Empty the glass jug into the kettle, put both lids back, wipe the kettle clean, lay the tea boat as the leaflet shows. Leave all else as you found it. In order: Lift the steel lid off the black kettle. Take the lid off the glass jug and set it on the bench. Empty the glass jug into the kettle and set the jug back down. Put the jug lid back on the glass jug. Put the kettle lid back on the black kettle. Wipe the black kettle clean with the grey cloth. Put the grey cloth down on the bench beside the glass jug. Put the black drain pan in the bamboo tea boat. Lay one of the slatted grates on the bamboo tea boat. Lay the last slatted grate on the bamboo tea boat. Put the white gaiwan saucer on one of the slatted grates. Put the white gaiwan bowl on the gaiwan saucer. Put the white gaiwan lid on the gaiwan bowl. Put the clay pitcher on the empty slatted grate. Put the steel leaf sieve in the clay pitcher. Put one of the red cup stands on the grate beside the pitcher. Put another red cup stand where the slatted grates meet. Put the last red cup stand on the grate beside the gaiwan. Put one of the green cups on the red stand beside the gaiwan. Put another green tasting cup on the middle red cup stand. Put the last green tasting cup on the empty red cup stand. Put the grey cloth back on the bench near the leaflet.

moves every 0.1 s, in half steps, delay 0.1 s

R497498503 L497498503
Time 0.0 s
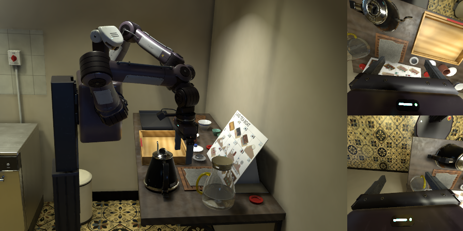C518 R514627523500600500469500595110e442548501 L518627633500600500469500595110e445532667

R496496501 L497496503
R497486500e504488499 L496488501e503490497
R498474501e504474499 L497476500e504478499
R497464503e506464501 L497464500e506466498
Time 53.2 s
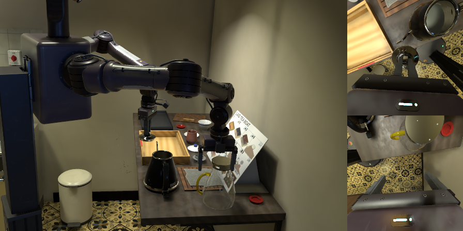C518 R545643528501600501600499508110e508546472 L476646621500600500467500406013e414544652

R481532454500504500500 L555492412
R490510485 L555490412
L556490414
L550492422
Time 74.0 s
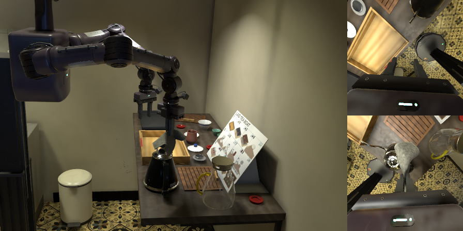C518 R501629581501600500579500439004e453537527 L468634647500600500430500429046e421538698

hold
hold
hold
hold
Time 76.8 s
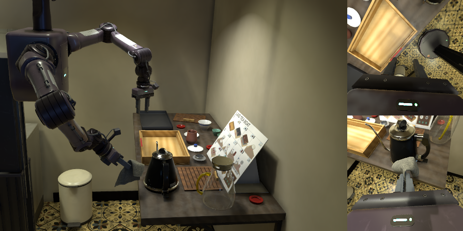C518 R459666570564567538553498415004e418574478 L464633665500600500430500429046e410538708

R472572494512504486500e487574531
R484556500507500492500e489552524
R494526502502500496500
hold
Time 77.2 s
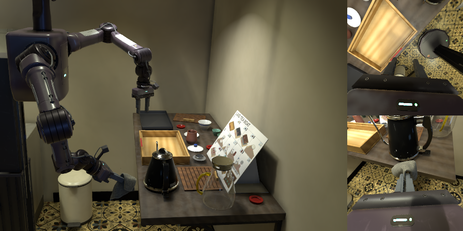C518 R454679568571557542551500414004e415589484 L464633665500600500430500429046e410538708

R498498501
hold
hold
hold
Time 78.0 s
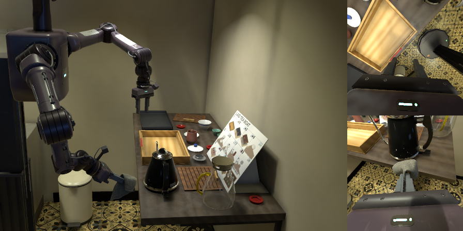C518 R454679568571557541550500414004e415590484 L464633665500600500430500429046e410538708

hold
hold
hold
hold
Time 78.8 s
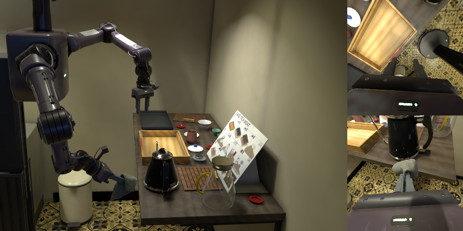C518 R454679568571557541551500414004e415590484 L464633665500600500430500429046e410538708

R532520559510528502500
R538524572511534504500
R536522571508534504500
R534522571508534504500
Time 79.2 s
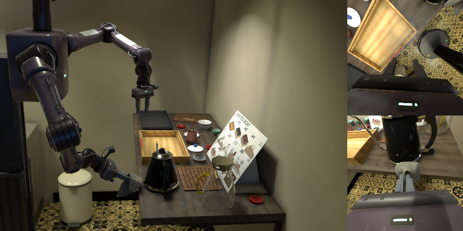C518 R461684580577556530532507406004e417600495 L464633665500600500430500429046e410538708

R532522569511534504500
R531522567511534504500
R532522559510532502500
R529518536506520501500
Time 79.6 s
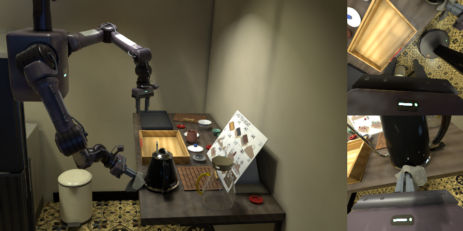C518 R469689596581557514507515401004e417613515 L464633665500600500430500429046e410538708

R523512510501508502500
R519496495498498501500
R517476486497492500500
R517456483494492499500
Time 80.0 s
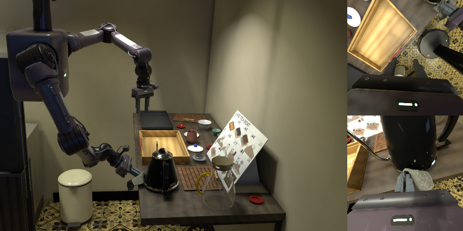C518 R474690599581558511503515401004e416616522 L464633665500600500430500429046e410538708

R516444485493492498500e526470466
R513448487495490497500
R510462490495490497500
R502492490496492498500
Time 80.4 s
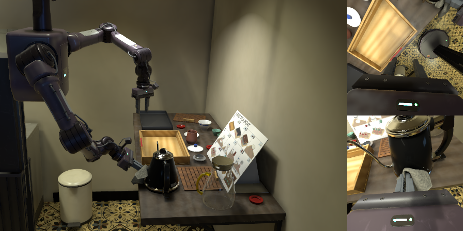C518 R476680596581557514509511401004e421610515 L464633665500600500430500429046e410538708

R498518491496492498500
R492542491493492498500
R490556490494492499500
R487550490496490498500
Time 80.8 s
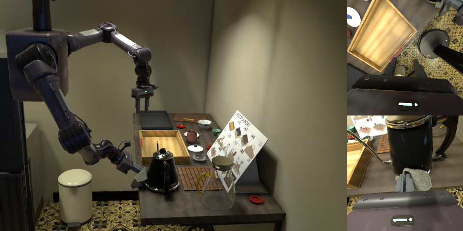C518 R475686595580557516515507401004e421610513 L464633665500600500430500429046e410538708

R487532490496490498500
R498506491497492500500
R510480490497492500500
R514456489497492500500
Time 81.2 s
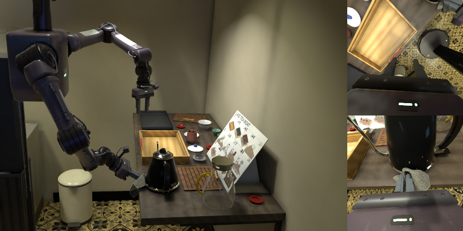C518 R474690593579558520521504402004e419611513 L464633665500600500430500429046e410538708

R515442490497492497500
R514448492497494497500
R509464492499494498500
R503490495499494498500
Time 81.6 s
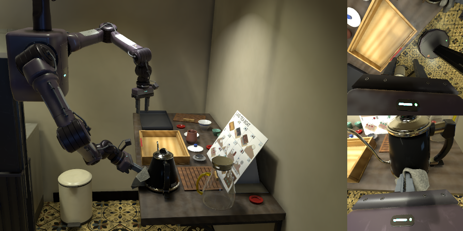C518 R476680591579557523526502404004e422605506 L464633665500600500430500429046e410538708

R499518493499494498500
R494542492499494498500
R490556490499494498500
R490550490500492500500
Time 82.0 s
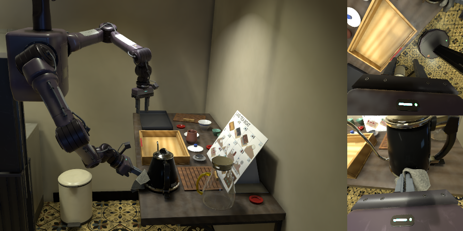C518 R475686590578557526531501405004e421605505 L464633665500600500430500429046e410538708

R488532489500492500500
R498506491500494500500
R511480494499494498500
R516456495499494498500
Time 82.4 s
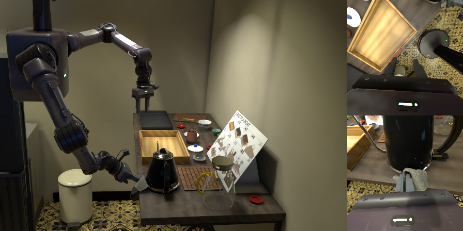C518 R474690588577557530536501407004e420606505 L464633665500600500430500429046e410538708

R517442496500496500500 L497498500
R515448496500496500500
R510464497500494500500e512472480
R506490495500494500500
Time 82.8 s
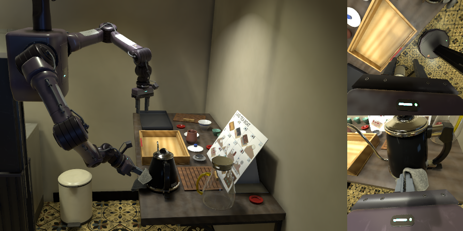C518 R477680587575557532539500408004e422600499 L464633665500600500430500429046e410538708

R501514494502494499500
R499516496
hold
hold
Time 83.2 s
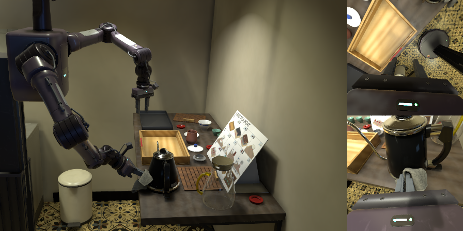C518 R477682586574557534542501409004e422599498 L464633665500600500430500429046e410538708

hold
hold
R496526498499498498500
R491552492499496498500
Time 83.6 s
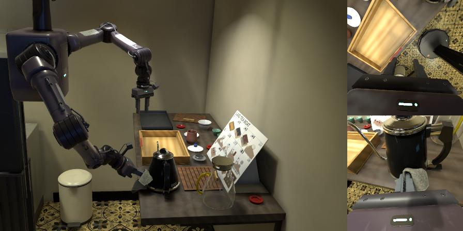C518 R477682586575557535542500409004e422599498 L464633665500600500430500429046e410538708

R490550490500494500500
R490532490500494500500
R499504493500494500500
R509480498500494500500
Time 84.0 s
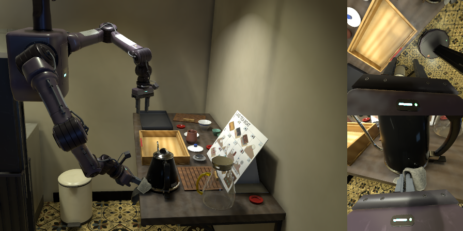C518 R475691584573557537545500411004e421602500 L464633665500600500430500429046e410538708

R514456499500494500500
R516442500500494500500
R514448499500494500500
R510464500
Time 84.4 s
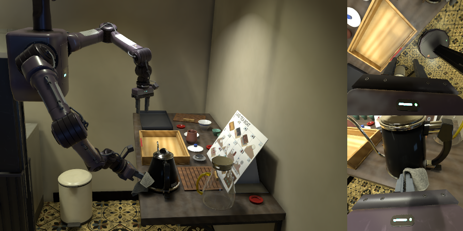C518 R478682583571557540549500413004e422596495 L464633665500600500430500429046e410538709

R506492498502496499500
R501520494502494499500
R497542490500494500500
R494554489500494500500
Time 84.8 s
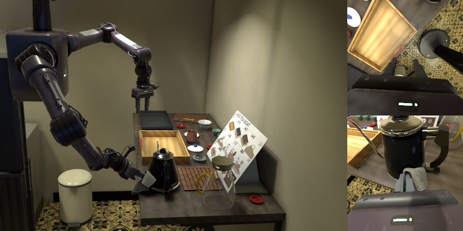C518 R478683582570557543552500415004e422594493 L464633665500600500430500429046e410538708

R494548489500494500500
R494534489500494500500
R502506493
R510480502500494500500e513482494
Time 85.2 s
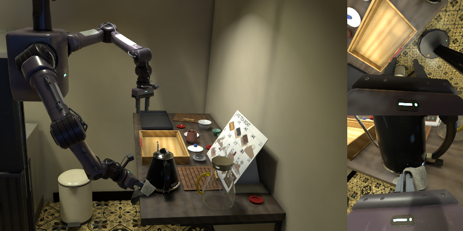C518 R477691579568557546556500417004e421597495 L464633665500600500430500429046e410538708

R515456506500494500500e517470486
R515442506502494499500
R512448506502494499500
R511464504500494500500
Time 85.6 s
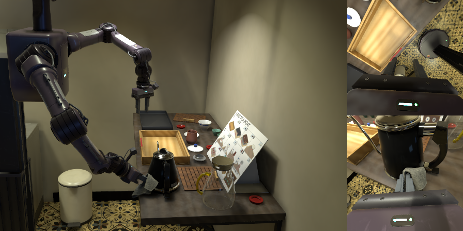C518 R480682580566557548559500419004e423592491 L464633665500600500430500429046e410538708

R506490501500494500500
R502518496500494500500
R498542491499494498500
R496554488500494497500
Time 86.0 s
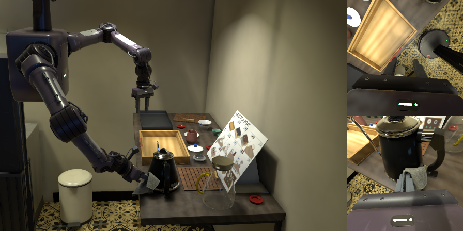C518 R481683579564558551562500422004e423589490 L464633665500600500430500429046e410538709

R494550487502494499500
R496534488500494500500
R502506496498494501500
R510478502497494500500
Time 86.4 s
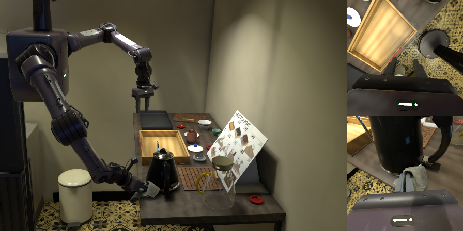C518 R481691576562557554565500424004e423594493 L464633665500600500430500429046e410538709

R513454507499494498500
R513442510502494499500
R512448508499494498500
R511462507499494498500
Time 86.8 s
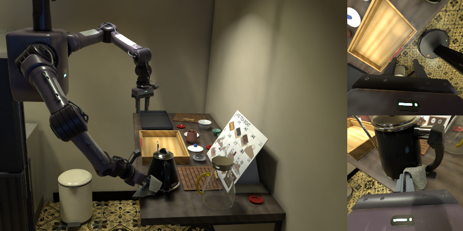C518 R483682577560557556568499427004e423588489 L464633665500600500430500429046e410538709

R508490504500494497500
R505518496500492497500
R502542490499492498500e512516521
R500556490499492498500
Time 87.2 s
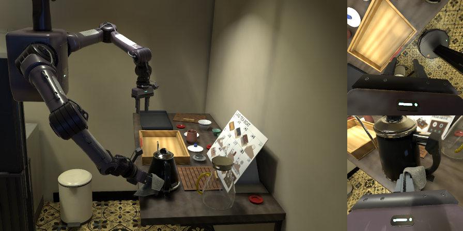C518 R485682576558557558572497431004e424586488 L464633665500600500430500429046e410538708

R498548488499492498500
R497532490497492497500
R503504497497492497500
R506480508496492498500
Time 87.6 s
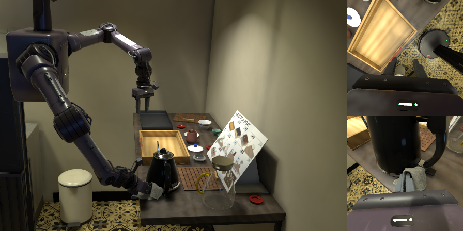C518 R485691573556557560576495435004e425590492 L464633665500600500430500429046e410538709

R512456511497492497500
R512442511497492497500
R509448511497492497500
R508462509496492495500
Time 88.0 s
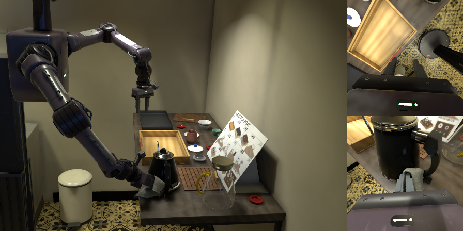C518 R488682575553557562579492439004e426585489 L464633665500600500430500429046e410538709

R505478506497494497500
R501490504
hold
hold
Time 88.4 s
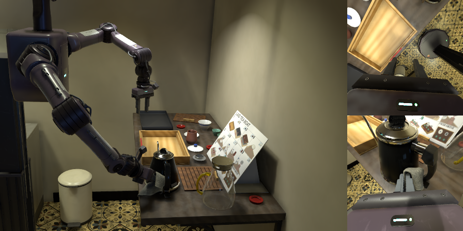C518 R488679575552558563581490442004e426582488 L464633665500600500430500429046e410538709

hold
hold
R500510500500496497500
R502526496499492496500
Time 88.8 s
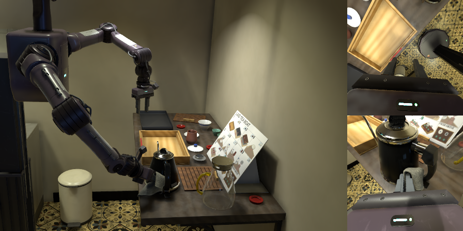C518 R488679575552557563581490442004e426582488 L464633665500600500430500429046e410538709

R504544492496490495500
R502556490496490495500
R502548486496490495500
R500534487497492497500
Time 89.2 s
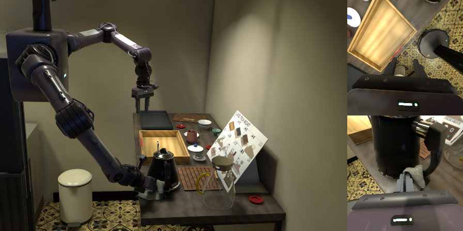C518 R489689572550557565584486448004e427586491 L464633665500600500430500429046e410538709

R492518496501504502500
R484506505505514506500
R479498509508520509500
R479498512508522509500
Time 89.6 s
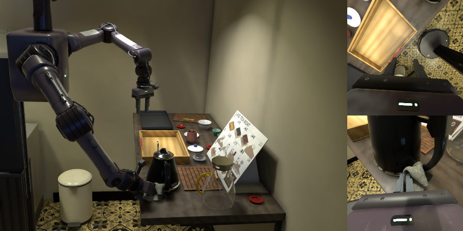C518 R488692572552557564582489444004e426589493 L464633665500600500430500429046e410538709

R476498514508526509500
R471500518508530509500
R469500522508530507500
R470498527505526503500e494522515
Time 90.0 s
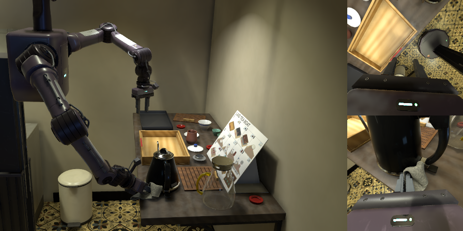C518 R483692575560557556569498428004e423592492 L464633665500600500430500429046e410538709

R474498526501526502500e498522520
R476500527500524500500
R480500529500524500500
R481498531500524500500
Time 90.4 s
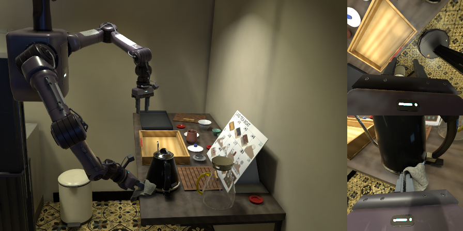C518 R477692580569557544554500416004e421597495 L464633665500600500430500429046e410538709

R484500531500524500500
R487500531502524499500
R491498533502526499500
R492498535503528500500
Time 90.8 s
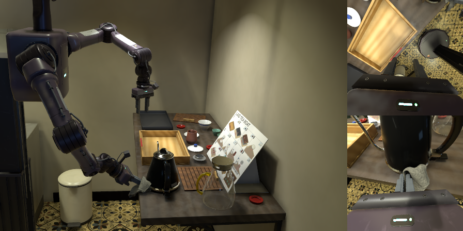C518 R474692587576557531538501407004e420605503 L464633665500600500430500429046e410538709

R496500534507530502500
R498500532511530504500
R498498527512528503500
R501498520511524501500
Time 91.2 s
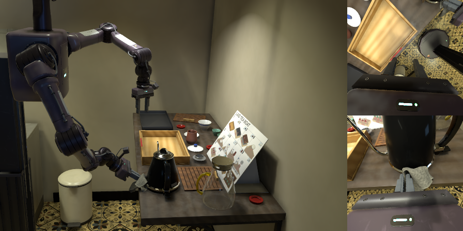C518 R473692595580557517516507402004e417613514 L464633665500600500430500429046e410538708

R501500517512520503500
R498496514512518503500
R484482503507508499500
R466470486500494497500
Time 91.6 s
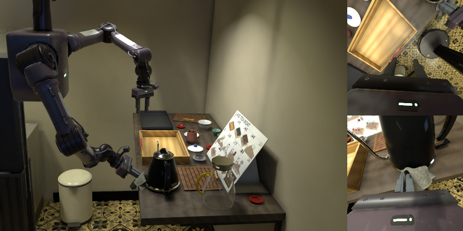C518 R473691598581558510502516401004e415616521 L464633665500600500430500429046e410538709

R460470463495480497500
R462474443492472496500
R465478434490468498500
R466480432490468498500
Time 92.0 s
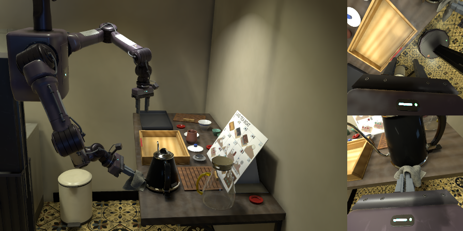C518 R465685590580557521518511402004e416612510 L464633665500600500430500429046e410538709

R465480434492468496500
R464480436491468495500e499438429
R463480438491468495500
R466480442492472496500
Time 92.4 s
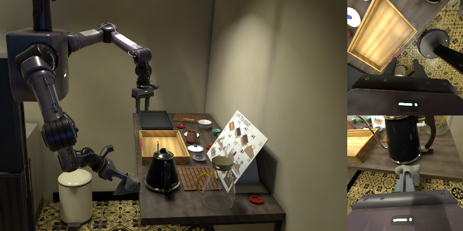C518 R458681575574557535541503409004e415599492 L464633665500600500430500429046e410538709

R477488462494482499500
hold
hold
hold
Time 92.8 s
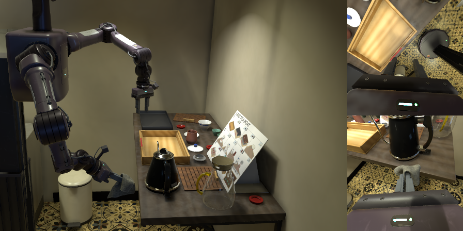C518 R454679568571557542551500414004e413590483 L464633665500600500430500429046e410538709

hold
hold
hold
hold
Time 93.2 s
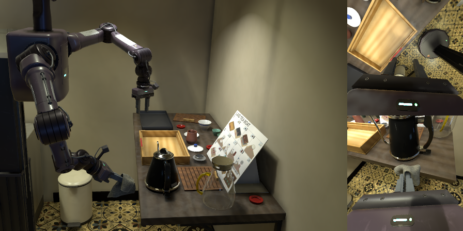C518 R454679569571557541551500414004e413590483 L464633665500600500430500429046e410538708

hold
hold
hold
hold
